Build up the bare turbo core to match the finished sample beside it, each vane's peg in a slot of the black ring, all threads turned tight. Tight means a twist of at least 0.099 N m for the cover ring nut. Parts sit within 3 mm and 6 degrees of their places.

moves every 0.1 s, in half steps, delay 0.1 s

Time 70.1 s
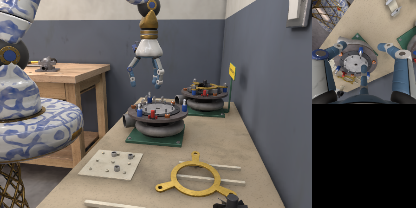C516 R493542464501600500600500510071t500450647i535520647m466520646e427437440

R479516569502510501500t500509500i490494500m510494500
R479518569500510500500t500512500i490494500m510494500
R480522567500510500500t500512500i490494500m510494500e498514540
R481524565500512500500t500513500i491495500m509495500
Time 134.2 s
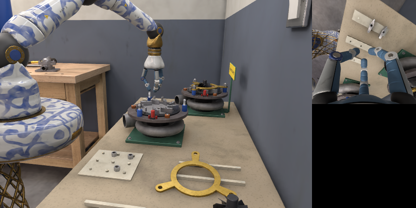C516 R499562524499600500598501481026t500479647i518510646m482511647e441469475

R507536569501478498500
R506526549
R504514525
hold
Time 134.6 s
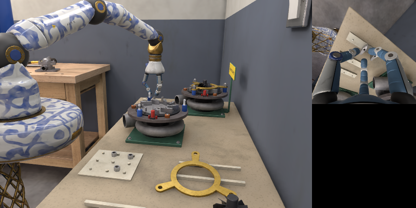C516 R500568535499600500600500491026t500479647i518510646m482511647e444481481

hold
R501498498500500500500
hold
hold
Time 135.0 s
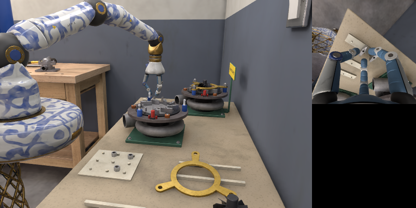C516 R500567535500600500600500491026t500479647i518510646m482511647e444481481

R501512498
R501522498500502500500
R501526498
R501520498500502500500
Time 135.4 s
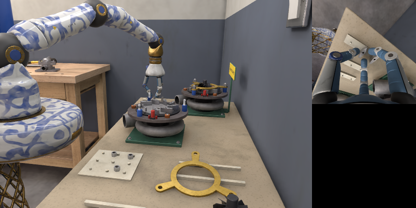C516 R500571534500600500599500490026t500479647i518510646m482511647e445483481

R500512500
hold
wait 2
Rt500506500i496498500m504497500
hold
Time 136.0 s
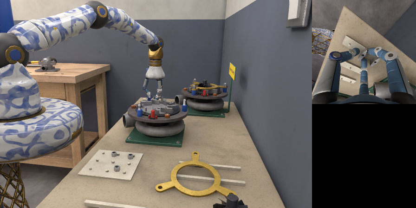C516 R500573534500600500599500489025t500480647i518510646m482511647e445483481

Rt500506500i496498500m505497500
Rt500506500i496498500m505497500
Rt500501500i496498500m505497500
Rt500500499i496497500m501499500
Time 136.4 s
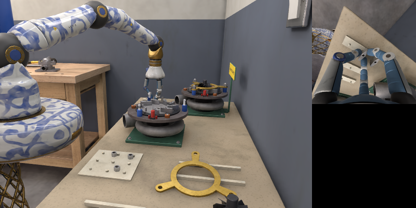C516 R500573534500600500599500489014t500486648i513508647m487508647e445483481

Rt500505497i497498498m504497497
Rt500510496i494496496m507495495
Rt500513495i491494494m511493494
Ri492493495m509493495
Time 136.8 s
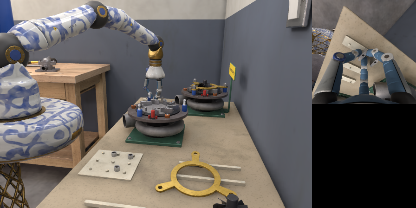C516 R500573534500600500599500489010t500486647i510508646m490507646e445483481

R501494498t500511495i494493496
R501488498m505492496
R499472491500502500500i496493496
R498450476e483456489
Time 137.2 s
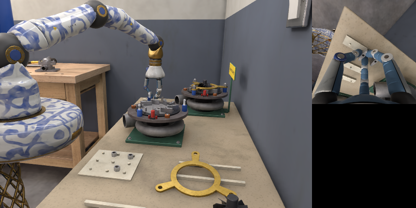C516 R500570534500600500599500489008t500487647i509507645m492507646e444481481

R495436449500508500500e475428474
R492430416502516501500e471406456
R490434388501524503500i497492497m504491496e471398439
R489440373501526503500e470402430
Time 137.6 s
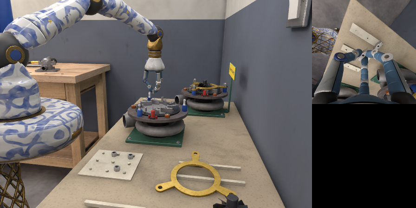C516 R499557518499600502598501479008t500486647i509507645m492507646e439463472

R488450368501528504500e473414428
R488456364501528504500e473426428
R486460361501528504500
R485466360501528504500t500512494i498493497m503491496
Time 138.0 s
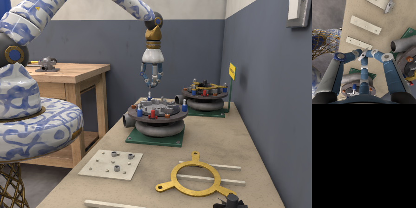C516 R497548494498600504593503463008t500486647i509507645m492507645e432447457

R487470359500530506500
R487474359500530506500
R488480357500528506500
R488486355499528504500
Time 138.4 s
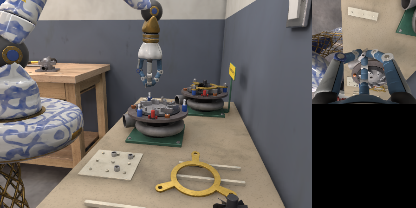C516 R494542466496600506583506444008t500486647i509507645m492506645e427438442

R490498364499526504500i499492498m502491497
R489510377499522504500
R491522401499516504500
R494530434
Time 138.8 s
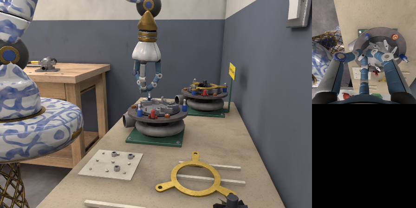C516 R491544437495600507571509430008t500486647i510507645m492506645e427435433

R497528467
R500516489
hold
R500500500500502500500
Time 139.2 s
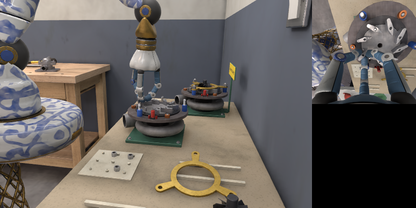C516 R490547433494600507570509430008t500486647i510506645m492506645e429436433

hold
hold
R498506499500502500500e503504510
R498510499500504500500
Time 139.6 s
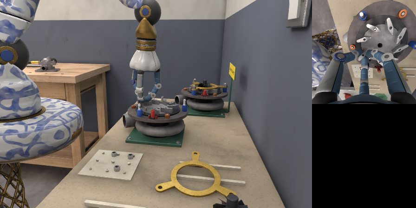C516 R490548432494600507569509429008t500486647i510506645m492506645e429436433

R497510501
R499508502t500513493
R500510500
R500514500
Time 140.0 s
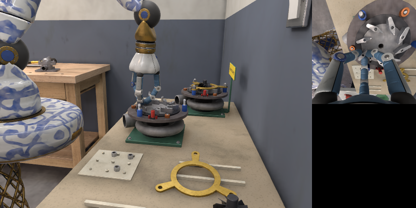C516 R490550433495600507569509428008t500486647i510507645m492506645e430437435

R500516500
R500514500
R501508498
hold
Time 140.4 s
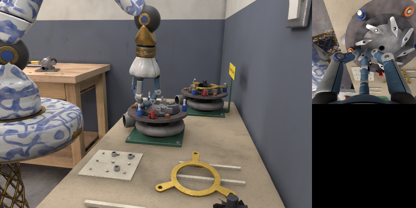C516 R490553433494600507569509428008t500486647i510506645m492506645e432438435

hold
hold
Rt500507497i499496499m501496499
R500502500t500501500i499500500m501500500
Rt500499500i501500500m499500500
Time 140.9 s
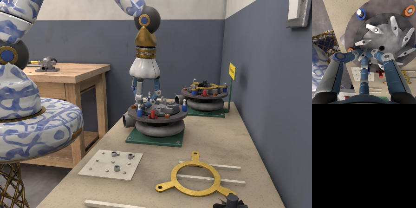C516 R490553433495600507569509428009t500485648i510507645m492507645e432438435

Rt500499500i502501500m498501500
Rt500498499i503501500m497501500
Rt500498499i504501500m496502500
Rt500494499i508504501m491504501
Rt500495500i510504502m489504502
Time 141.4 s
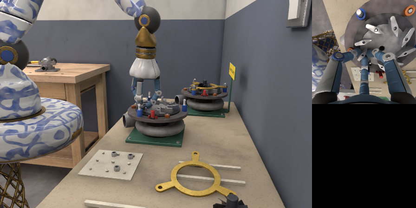C516 R490553433495600507569509428016t500481647i513508645m489508645e432438435

Rt500497500i510505502m489504502
Ri509504502m491503502
R500488500m493503502
R499466502t500501500i506503502
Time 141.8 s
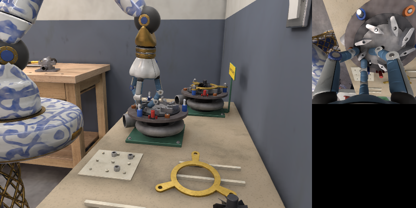C516 R490552433495600507569509428032t500478647i522512646m479512646e431438435

R501446515500498500500i500500501m501500501
R507434534498494499500i495498500m504498500
R515442565498486499500i494497500
R520464597499480497500
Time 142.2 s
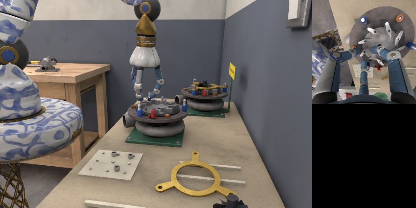C516 R491541437495600506571508430030t500479647i521512647m480511647e425435434

R523488619501474498500
R525508630501472498500
R524522632499472497500
R526532633499472496500
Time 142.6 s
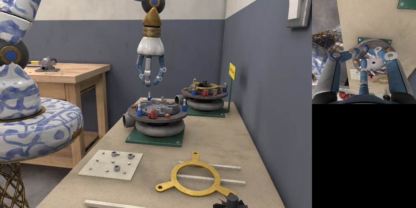C516 R497541465495600504584506446026t500479647i518511647m481510647e430440444

R524538632499472496500e533548574
R525544630501472496500e535556574
R524548628499472496500
R525552626499472496500
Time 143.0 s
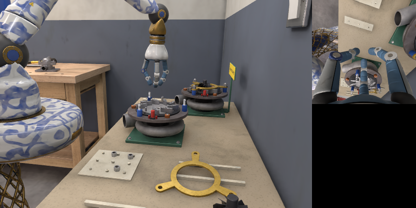C516 R501548489496600502592504461026t500479647i518510647m481510647e437451460

R525554626499470496500
R525556626501470496500
R525554618501474496500
R524552604499478496500
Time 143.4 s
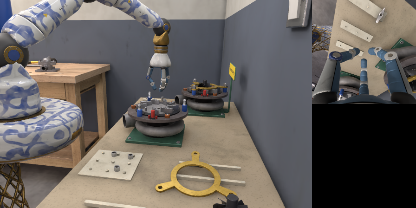C516 R507560518498600500599502483026t500479647i518510647m481510647e445471473

R520544586501484496500
R515534565
R509520539503498499500
R505510517
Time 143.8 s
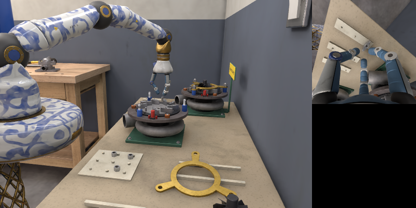C516 R510567531499600500599501490026t500479647i518510647m481510647e450489479

hold
hold
hold
R501512498
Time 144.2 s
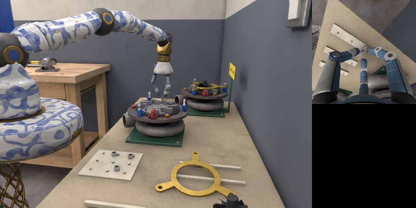C516 R510567533500600500600500490026t500479647i518510647m481510647e450489479

R501522498500502500500
R501526498
R501522498500502500500
R501514498
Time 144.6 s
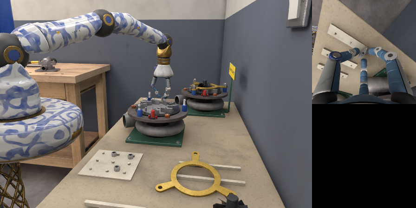C516 R510572532500600500599500489026t500479647i518510647m481510647e451491480

R500506500
hold
hold
Rt500506500i495497500m505498500
hold
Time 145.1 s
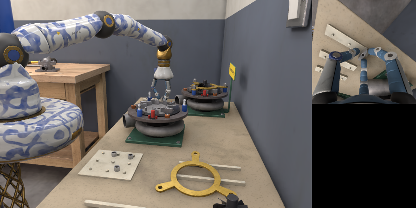C516 R510573532500600500599500489024t500481647i517510647m482510647e451492480

Rt500506500i495497500m505497500
Rt500506500i495497500m505497500
Rt500501500i495497500m505497500
Rt500500499i499499499m505497499
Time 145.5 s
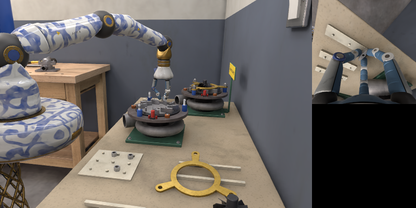C516 R510573532500600500599500489013t500486648i512508647m487508647e451492480

Rt500505497i496497497m504497497
Rt500510496i493495496m506496496
Rt500513495i489493494m508494495
Ri490492494m508493495
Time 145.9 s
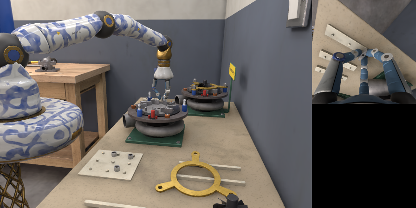C516 R510573532499600500599501489009t500486647i509507646m491507646e451492480

R500496500t500511495i492492494m507493495
R502488501i494491495
R500474489
R498458471i495491496m505493496
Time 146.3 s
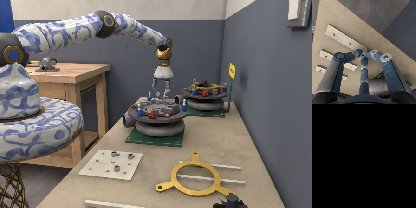C516 R510571532499600500599501489007t500486647i508507645m492506645e451490479

R492444446
R487438419
R483440394499500502500i495491496m504492497e466390452
R482444381501500504500e467400443
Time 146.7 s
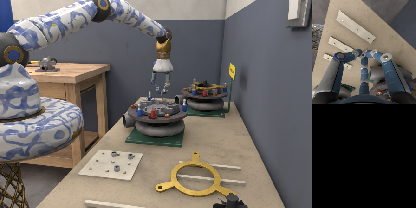C516 R508559516500600501599500489007t500486647i508507646m492506645e445469472

R481448376e472410437
R481450376499500504500i496490496m503492496
R482454374498500506500
R482458372
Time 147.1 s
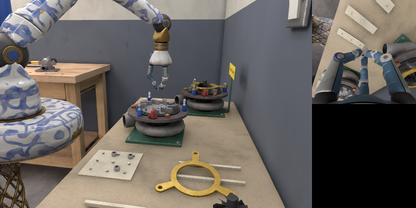C516 R504549491497600501599503489007t500486647i508506646m492506645e439451458

R483462371499502504500
R480464367501502504500t500512494i497490496m502493497
R480468367500500506500
R482474368
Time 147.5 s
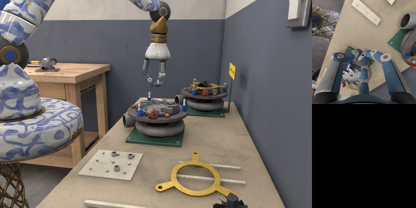C516 R499542464495600502599505488008t500486647i508506646m492506645e433441443

R482480368499500504500
R482488368499500504500t500513494m501492498
R484502375499500504500
R486520393499500504500e504496478
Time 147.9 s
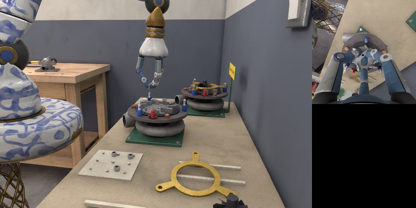C516 R496539440493600502599507489008t500486647i508506646m491506645e429436432

R491534420
R494540453
R497534478
hold
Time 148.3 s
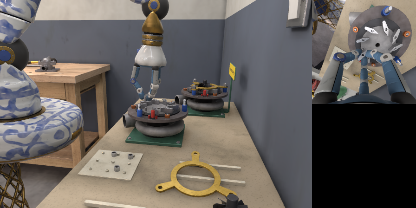C516 R494547425492600502599509489008t500486648i508506646m491506645e433437431

hold
R500500500
hold
R500502500
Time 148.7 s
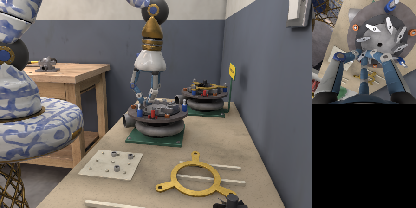C516 R494547425492600502599509489008t500486648i508506646m491506645e433437431

R498508499500498500500
R498510499
R500508500
R500508500
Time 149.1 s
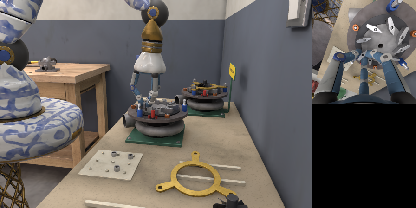C516 R493549425492600501599509489008t500486648i508506646m491506645e434438431

R500512500
R500514500
R500516500
R500512500t500514493i498491497
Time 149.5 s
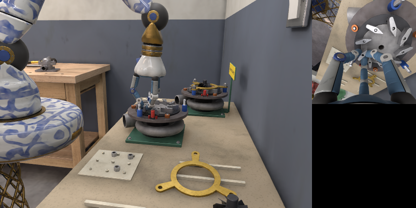C516 R493553425492600501599509489008t500486648i508506646m491506645e435439431

R500506500
hold
hold
Rt500507497i499495499m501496499
Rt500499500i499500500m501500500
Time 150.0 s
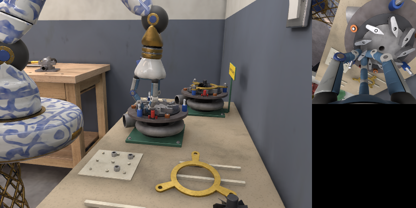C516 R494553425492600501599509489008t500486648i508506646m491506645e436439432

Ri501500500m499500500
Rt500499500i502501500m498501500
Rt500499500i503501500m497501500
Rt500498500i503501500m497501500
Rt500494499i509503500m492503500
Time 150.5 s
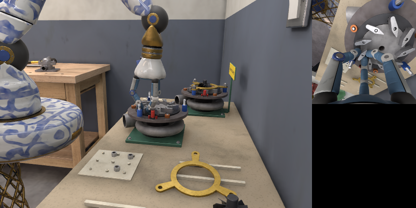C516 R494553425492600501599509489013t500483648i510508646m489507646e436439432

Rt500496499i510504501m492503501
Ri507503501m494503501
Ri504502501m496502501
R501488498i503501501m497502501
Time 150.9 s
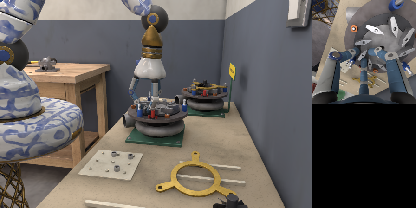C516 R493553425492600501599508489025t500479647i518511646m483510646e436439432

R501466498m497502501
R504442484i500500501m499500501
R511428464i499499500m501500500
R521432435500500500500
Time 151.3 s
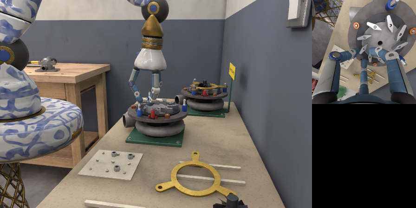C516 R495540420492600502599508489028t500479647i519511647m481511647e431436429

R532448405499500497500
R540468383
R544486373499500497500
R544498371499500496500
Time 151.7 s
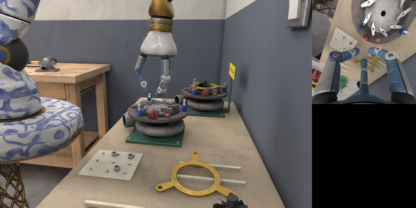C516 R502535400493600501599507489027t500479647i519510647m482511647e436438423

R543508369499502496500
R543516369498502495500
R542522371e564548453
R542524373498500495500e563554444
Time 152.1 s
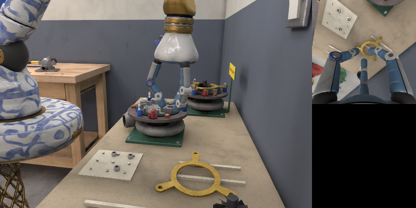C516 R512538369495600501599505488027t500479647i519510647m482511647e449446413

R542528373e558562434
R544532371498500495500e553570424
R544534373498500493500e549578418
R541534381
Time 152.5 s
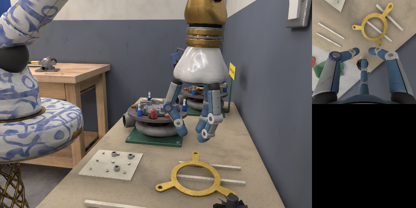C516 R519543346498600501599502488027t500479647i519510647m482511647e461461397

R538532390498502495500
R533528410
R524522434
R515516459
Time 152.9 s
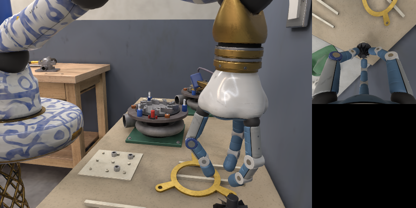C516 R526549327499600500599501488027t500479647i519510647m482511647e466479381

hold
hold
hold
hold
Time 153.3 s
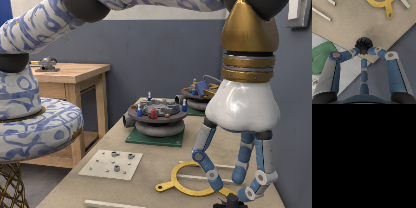C516 R526550325500600500599500488027t500479647i519510647m482511647e466482379

R501512498
R503524499
R503528499
R501524498
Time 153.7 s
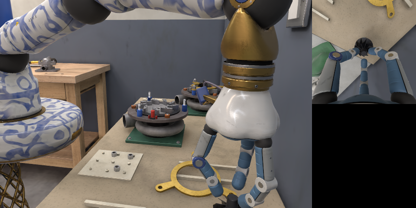C516 R527554324500600500599500488027t500479647i519510647m482511647e466484378

R501516498
hold
R500500500
hold
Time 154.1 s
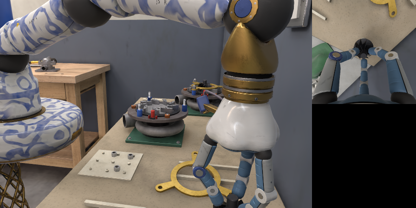C516 R527556324500600500599500487027t500479647i519510647m482511647e467485378

Rt500504500i497499500m502498500
Rt500506500i495498500m504497500
Rt500506500
Rt500506500i495497500m504498500
